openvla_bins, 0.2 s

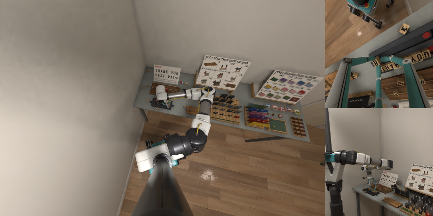R 56 -30 1178, 24 39 89, -29 -84 45, 21, tips 0 -19 200, 11 6 197, -17 9 199. Base. Camera 1145, 0 -36 -93

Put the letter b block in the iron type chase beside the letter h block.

127 127 129 128 127 125 8 128 128 128 128 128 128 128 128 128 128 128 128
